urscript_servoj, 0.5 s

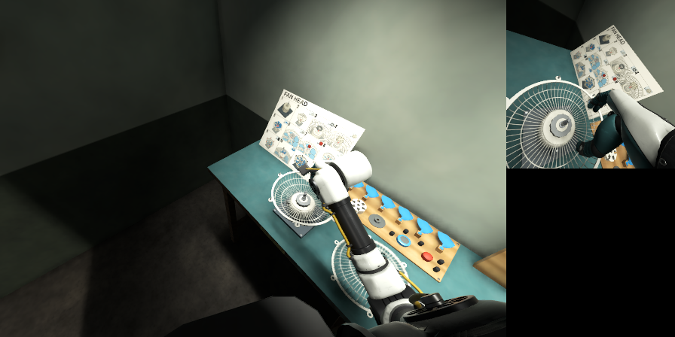R joints 4 26 121 12 -88 27, 442 -347 163, 1 0 -100, 96 -30 1, 68, tips 15 6 124, 24 88 126, 6 88 126, -10 40 66, -21 39 59. Torso joints 430. Base. Head -15 46. Camera 71 -23 708, 67 -18 -72, -26 -97 0
servoj([0.0778, 0.4580, 2.1117, 0.2088, -1.5441, 0.4797])
rq_move(76)
set_thumb([0.015, 0.006, 0.124])
set_index([0.024, 0.088, 0.126])
set_middle([0.006, 0.088, 0.126])
set_ring([-0.010, 0.040, 0.066])
set_little([-0.021, 0.039, 0.059])
set_torso([0.430])
set_base([0.000, 0.000, 0.0000])
set_head([-0.2620, 0.8019])

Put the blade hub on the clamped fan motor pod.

servoj([-0.1815, 1.0923, 1.9693, 0.7036, -1.0498, 0.6215])
rq_move(75)
set_thumb([0.014, 0.005, 0.124])
set_little([-0.021, 0.039, 0.060])
set_head([-0.2608, 0.8020])
